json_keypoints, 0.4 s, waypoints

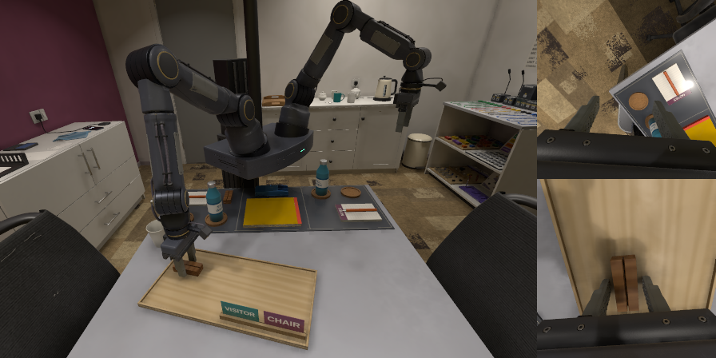R 198 -566 28, 0 0 -100, 43 -90 0, 45. L 518 202 311, 0 0 -100, 0 -100 0, 76. Base. Camera 736 -811 581, -58 67 -46, 76 64 -3
{"right": {"points": [197.8, -565.7, 147.7, 183.7, -536.5, 27.6, 211.4, -595.4, 27.7]}, "left": {"points": [518.2, 202.0, 431.5, 518.6, 154.2, 311.4, 518.4, 250.2, 311.6]}, "base": [0.0, 0.0, 0.000]}

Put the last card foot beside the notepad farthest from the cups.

{"right": {"points": [197.0, -566.6, 147.8, 190.2, -550.7, 27.8, 204.7, -581.6, 27.7]}, "left": {"points": [518.3, 202.0, 431.5, 518.7, 154.2, 311.4, 518.5, 250.2, 311.6]}, "base": [0.1, -0.2, 0.000]}
